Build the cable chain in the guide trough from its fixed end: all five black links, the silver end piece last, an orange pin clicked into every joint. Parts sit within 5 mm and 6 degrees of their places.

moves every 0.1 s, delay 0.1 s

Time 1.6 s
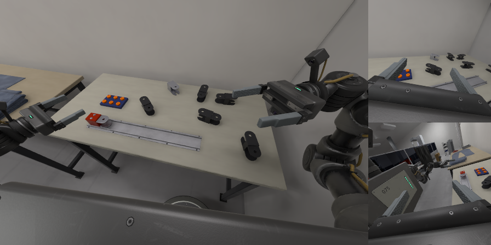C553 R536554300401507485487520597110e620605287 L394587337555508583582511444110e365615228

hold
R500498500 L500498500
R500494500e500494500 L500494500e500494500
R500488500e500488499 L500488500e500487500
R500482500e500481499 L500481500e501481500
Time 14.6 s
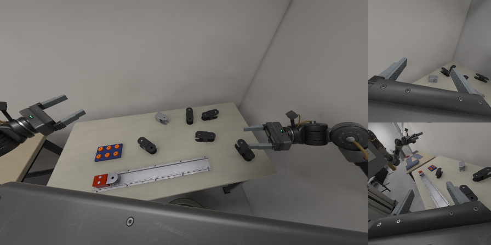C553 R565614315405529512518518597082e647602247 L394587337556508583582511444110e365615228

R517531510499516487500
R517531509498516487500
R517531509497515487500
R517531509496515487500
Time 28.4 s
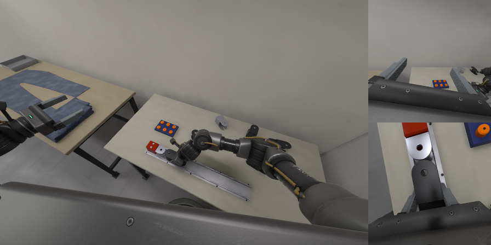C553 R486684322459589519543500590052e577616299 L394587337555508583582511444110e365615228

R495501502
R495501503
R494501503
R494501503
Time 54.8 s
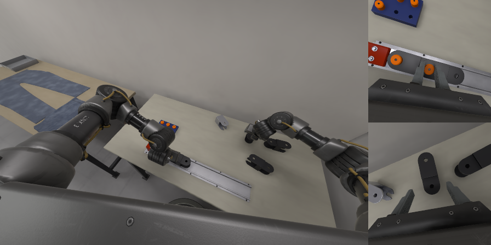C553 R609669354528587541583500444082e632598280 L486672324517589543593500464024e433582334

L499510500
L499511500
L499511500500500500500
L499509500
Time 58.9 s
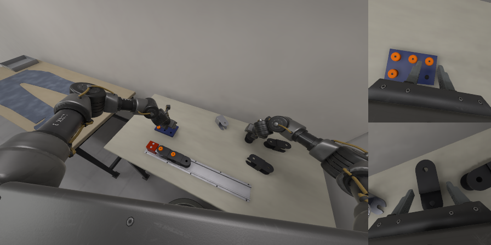C553 R617680363528586542584500446082e631600281 L481675377523588542588500452039e415578332

R504513506
R501507503500500500500
R500502501
L500500500
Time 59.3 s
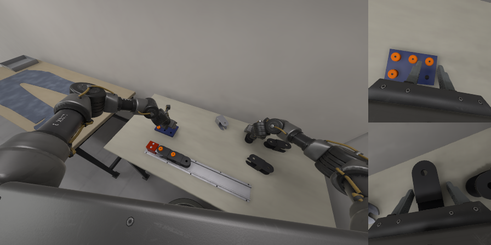C553 R619685365528586542584499446082e628602282 L481675377523588542588500452039e415578332

hold
R499500500500500500460
R500500500500500500460
R499500500500500500460
R500499500500500500464
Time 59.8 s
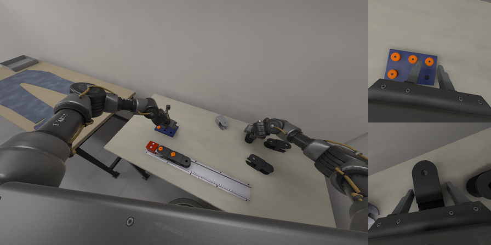C553 R619685365528586542584499446075e628602282 L481675377523588542588500452039e415578332

hold
hold
hold
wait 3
R500493499
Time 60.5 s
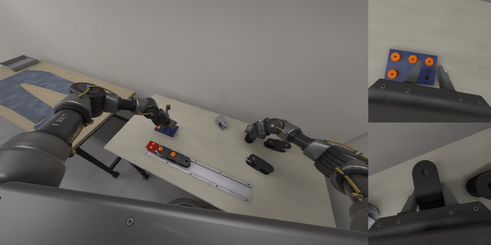C553 R619685366528586542584499446052e628602282 L481675377523588542588500452039e415578332

R498485499500499500500
R492475495500493500500
R484471490500487500500
R475474483500483500500
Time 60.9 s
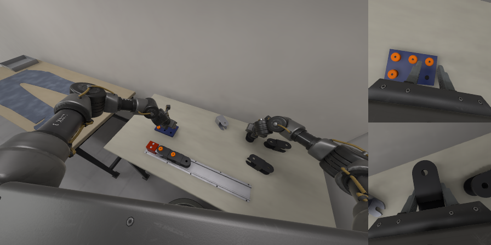C553 R617678364525586544587500451052e630600281 L481675377523588542588500452039e415578332

R466482478500481500500
R461489474500480500500
R460494473500480501500
R459496472499479501500
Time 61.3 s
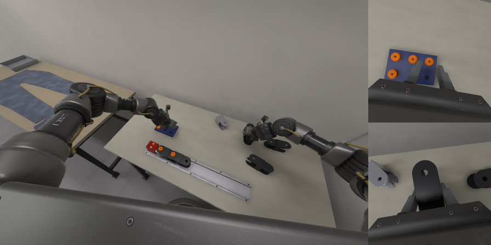C553 R603671356513586550597499475052e636597276 L481675377523588542588500452039e415578332

R459497472499480500500
R459497472500480500500
R459498472500480500500
R459497472500480501500
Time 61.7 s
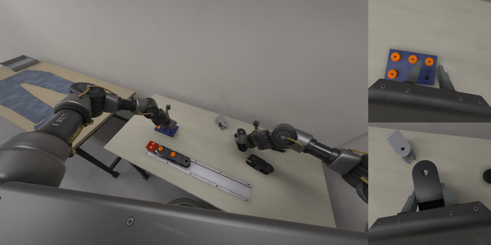C553 R587670344499586551600500502052e639597272 L481675377523588542588500452039e415578332

R459497472500480501500
R460498472500480500500
R460497472500480500500
R460497472499480500500
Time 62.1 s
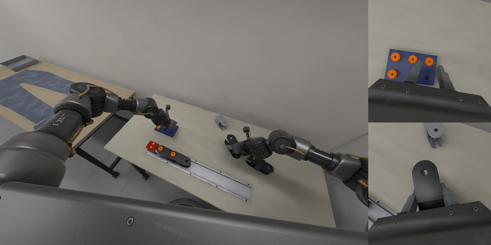C553 R571669333485586549595499530052e638599270 L481675377523588542588500452039e415578332

R459497471499480500500
R459497471500480500500
R461497471500480500500
R461497471500480501500
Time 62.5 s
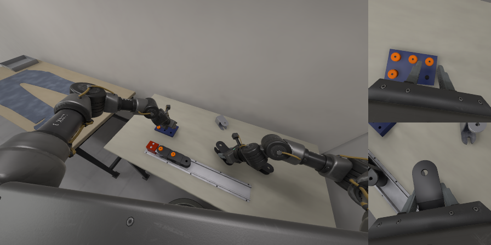C553 R555668322472586543584499555052e636602272 L481675377523588542588500452039e415578332

R461498471499480501500
R459501471499480500500
R460506473500480500500e478512514
R462514477500480500500
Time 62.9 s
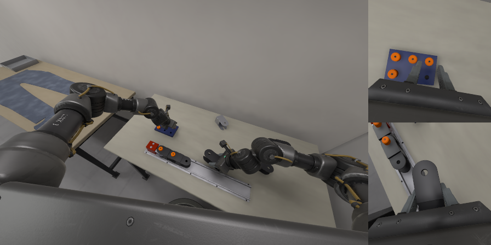C553 R538668310462586533565500576052e630606276 L481675377523588542588500452039e415578332

R467523481500481500500
R476529489500485500500
R485530495500489500500
R492524500500494501500
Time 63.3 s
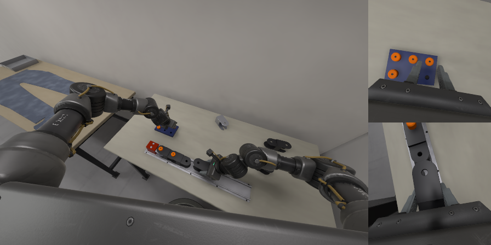C553 R527677304455586523545500589052e622613278 L481675377523588542588500452039e416578332

R496517501
R498510501500500500500
R499506500
hold
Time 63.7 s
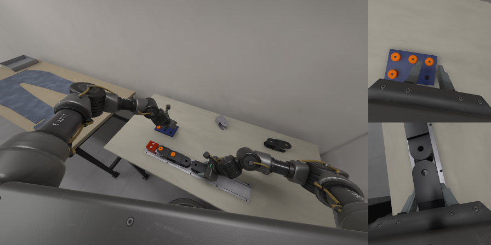C553 R525684304454586521542500591052e620617275 L481675377523588542588500452039e415578332

R500501500
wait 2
R499501500
R497501501
R495501502
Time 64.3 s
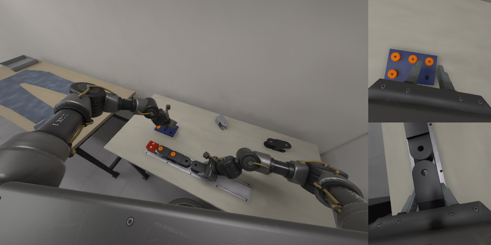C553 R525684304454586522542500591052e619617275 L481675377523588542588500452039e415578332

R494501503
R494501503
R495501503
R495501502
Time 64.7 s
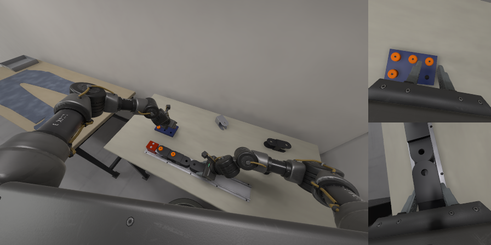C553 R522684305454586522542500591052e617618277 L481675377523588542588500452039e415578332

R494501502
R494501503
R494501503
R494501503
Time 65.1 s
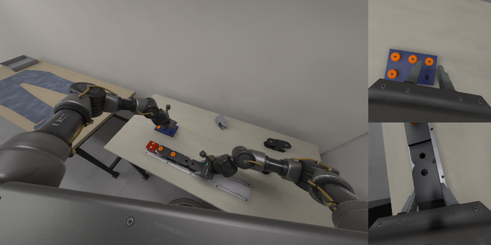C553 R520684306454586522542500591052e615618278 L481675377523588542588500452039e415578332

R494501503
R494501503
R494501503
R494501503
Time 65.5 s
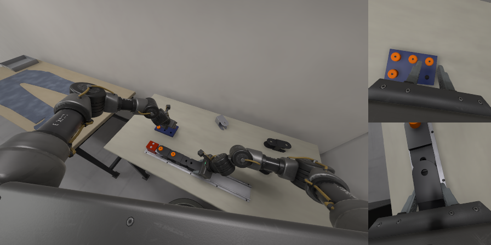C553 R518684307454586522542500591052e613619280 L481675377523588542588500452039e415578332

R494501503
R494501503
R494501502
R495501502
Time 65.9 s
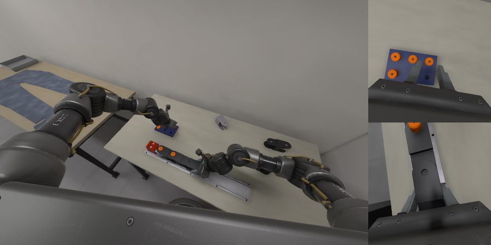C553 R516684308454586522542500591052e611619281 L481675377523588542588500452039e415578332

R495501502
R494501503
R493501503
R494501503
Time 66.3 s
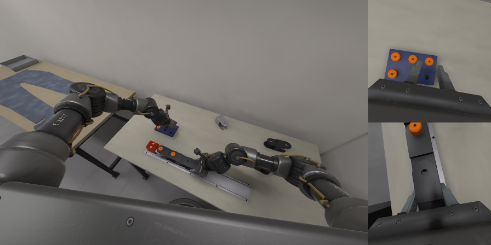C553 R514684309454586522542500591052e609620282 L481675377523588542588500452039e415578332

R494501503
R496501502
hold
hold
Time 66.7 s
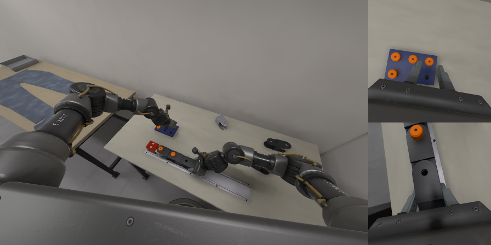C553 R511684310454586522542500591052e607620284 L481675377523588542588500452039e415578332

R499501500500500500522 L501504502
R500500500 L502510504
R500499500 L504517507
L505520509
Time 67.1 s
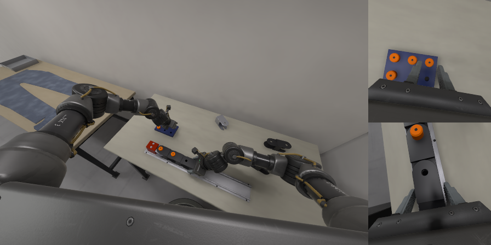C553 R511684310454586522542500591074e607620283 L482677378523588542588500452039e417579332

L505518508
R500500500 L504513507
L502508504
L501504502
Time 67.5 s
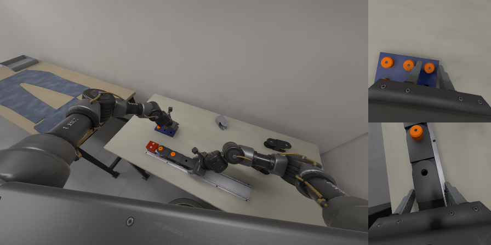C553 R511684310454586522542500591074e607620283 L483684381523588542588500452039e421584332

hold
hold
L500500500500500500473
hold
hold
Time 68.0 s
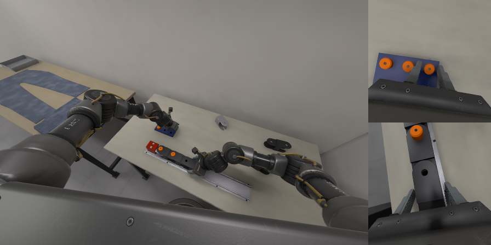C553 R511684310454586522542500591074e607620283 L484685382523588542588500452039e422585332

hold
hold
hold
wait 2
R500492500 L500493500
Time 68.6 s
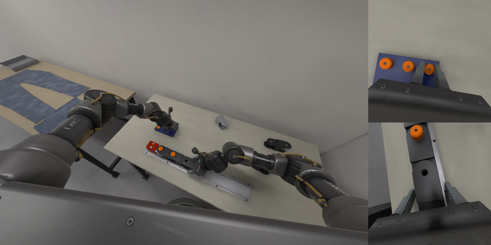C553 R511684310454586521542500591074e607620283 L484685382523588542588500452024e422585332

R500482500 L500485498
R501470501500503500500 L503474490500501500500
R503463501500507500508 L505469478
R510464504500513500500 L509472464500501500500e490481503
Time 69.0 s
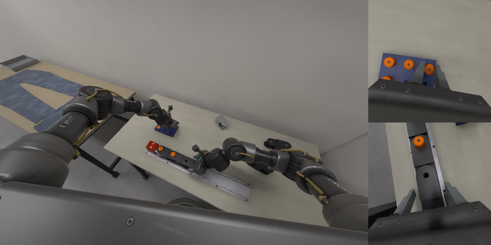C553 R512675310454586523545500590074e607617286 L484678379523588542587500451024e420582332

R518472507500518500500 L512479454500502500500e494487502
R526482509500521500500 L513486448e499495501
R531488511500521500500 L514491446499502500500e505499501
R533494511500521500500 L515494446499502500500
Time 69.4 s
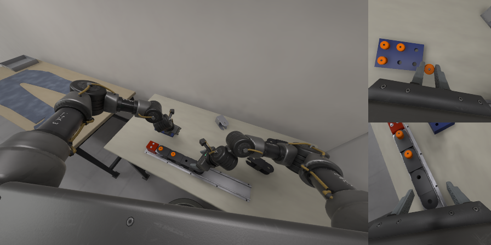C553 R520665313461586533565500576082e609611291 L489670361524588542586500450024e417576333

R533497511500521500500 L515494446499502500500
R534500511499521499500 L514494445500502500500
R534500511500521499500e511484505 L514493445500502500500
R534501511500521500500e511480507 L514494445
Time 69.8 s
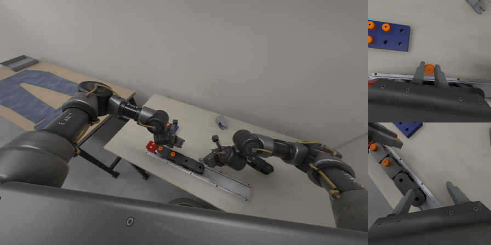C553 R533664318472586543584500554082e614607290 L494667339526588541585500447024e422578334

R533502510500521500500e510478510 L514495447499502501500
R534502510500521500500e507474513 L514498449e564500500
R535501510500521499500e504471516 L512501455500501501500e573493498
R535501510500521499500e502470518 L509506467e559498494
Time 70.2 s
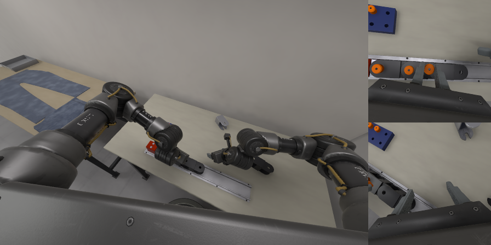C553 R546664322486586549596500527082e619599293 L500665318527588539584499445024e440579334

R534502510500521500500e499469517 L505510479500501501500e534505493
R533502510499521500500e498469517 L502510490e513508495
R533501510499521499500e495471517 L500507497
R533501510499521499500e494471516
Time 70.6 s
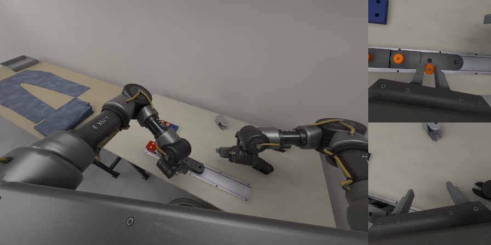C553 R560665326500586551600501498082e619587300 L502668310526588539583500444024e456580332

R534501509500521499500e495476513 L499501500
R535502508500521500500e496477510
R535501508500521500500e498482506
R534501508500521500500e501487503
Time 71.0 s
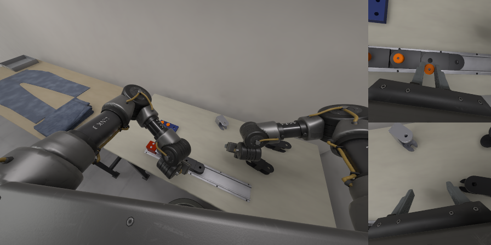C553 R574666329515586548595500469082e618577304 L502669310526588539583500444024e456581332

R533501508500521500500e501488502
R534502508500521499500e500487504
R534501508499521499500e501489502
R533501507499521500500e505494498
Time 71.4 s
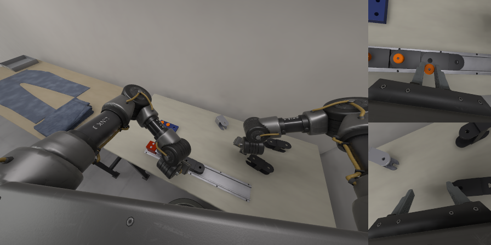C553 R588666333529586542582500443082e618571305 L502669310526588539583500444024e456581332

R533500507500521500500
R534501507500520500500
R533501507500520500500
R533501507500521500500
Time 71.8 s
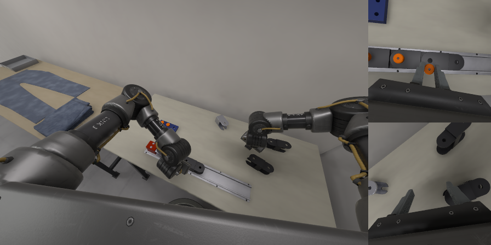C553 R601667336539586532563500422082e621569304 L502669310526588539583500444024e456581332

R532501506500521499500
R533501506500521499500
R532501507500521500500
R533501507500521500500
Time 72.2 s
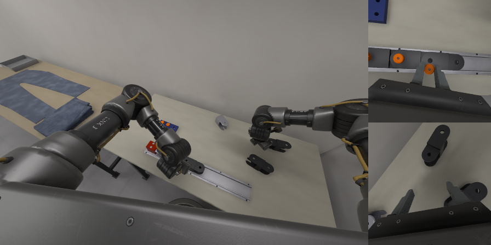C553 R615667338547586519537500407082e623570302 L502669310526588539583500444024e456581332

R532501506500520500500e497496503
R531501506500520500500e495493505
R531500507501521500500e493497506
R531501506500521500500
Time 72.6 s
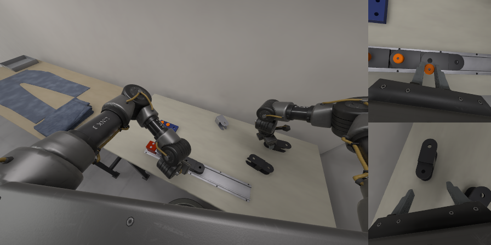C553 R627668341550586504509500400082e622569303 L502669310526588539583500444024e456581332

R531501506500521500500
R530501506500520500500
R528501506500518499500
R521500505500514499500
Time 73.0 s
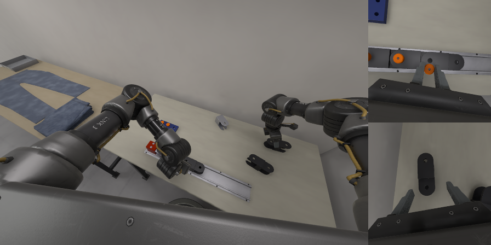C553 R640668344549586490480500402082e619571305 L502669310526588539583500444024e456581332

R512500503500509500500
R506499501501505500500
hold
hold
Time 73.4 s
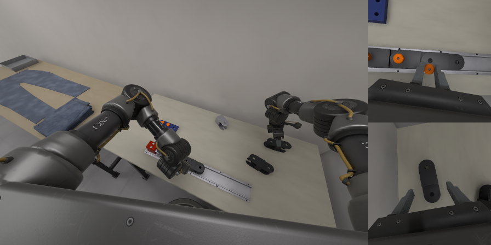C553 R645668344548586484469500405082e615574307 L502669310526588539583500444024e456581332

hold
hold
L504501505
L507501510
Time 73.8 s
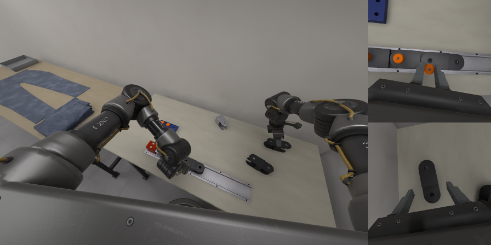C553 R645669345548586484469500405082e615574307 L502669310526588539583500444024e456581332

L509501512
L508501510
L505503506
R500500500 L502504502
